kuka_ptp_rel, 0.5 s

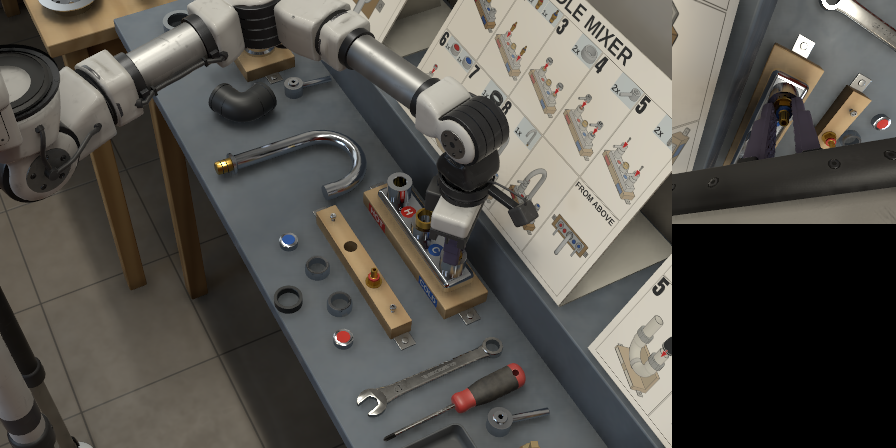R joints -19 95 88 94 85 92 155, 715 -255 89, 0 0 -100, -77 -64 0, 18. Torso joints 605. Base. Camera 215 -896 1108, 28 57 -77, 90 -45 0

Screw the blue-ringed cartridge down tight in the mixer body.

PTP_REL {A1 0.00, A2 0.49, A3 -0.57, A4 0.02, A5 -0.65, A6 0.51, A7 -0.16}
GRIP(31.5)
SET_torso({t1 1.2})
